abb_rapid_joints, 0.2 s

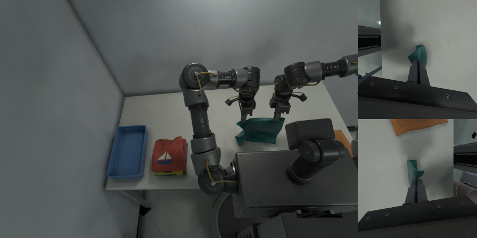R joints 122 13 -107 112 -66 39 102, 402 -83 201, -24 0 -97, -97 2 24, 4. L joints 122 12 -107 111 -67 40 99, 405 77 200, -24 1 -97, 97 -2 -24, 3. Torso joints 636. Base. Camera -148 278 1074, 55 13 -83, 1 -99 -14
T_ROB_R: MoveAbsJ [122.2,13.1,-107.1,112.1,-66.3,39.4,101.6], vmax, fine, tool0;
T_ROB_R: g_MoveTo 3.7;
T_ROB_L: MoveAbsJ [122.0,11.7,-107.0,110.6,-66.9,39.7,99.0], vmax, fine, tool0;
T_ROB_L: g_MoveTo 3.0;
Set_torso [635.7];
Set_base [0.0,0.0,0.0];

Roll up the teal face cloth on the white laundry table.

T_ROB_R: MoveAbsJ [118.2,11.3,-112.1,105.3,-65.9,34.9,94.8], vmax, fine, tool0;
T_ROB_R: g_MoveTo 4.3;
T_ROB_L: MoveAbsJ [118.8,9.0,-113.0,103.5,-65.5,36.0,92.7], vmax, fine, tool0;
T_ROB_L: g_MoveTo 3.9;
